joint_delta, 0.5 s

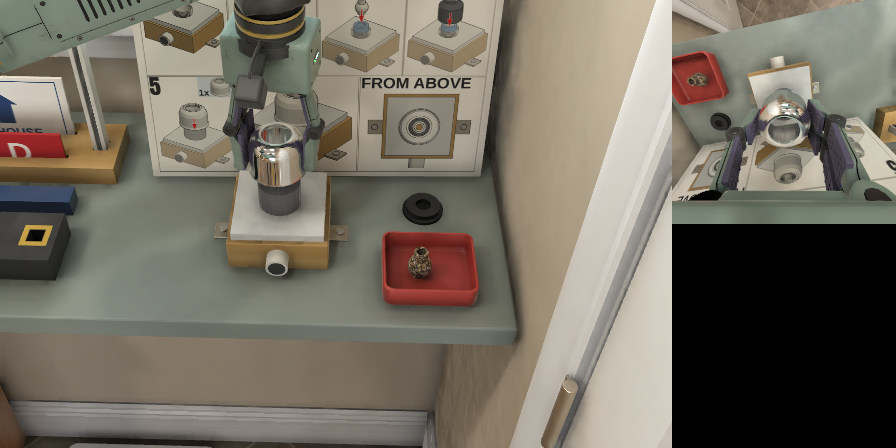R joints 6 109 84 73 74 101 123, 647 -411 127, 0 0 -100, 42 91 0, 57. Torso joints 602. Camera 1 -317 691, 67 -16 -72, -23 -97 1

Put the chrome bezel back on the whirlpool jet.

R489469519535521466486491
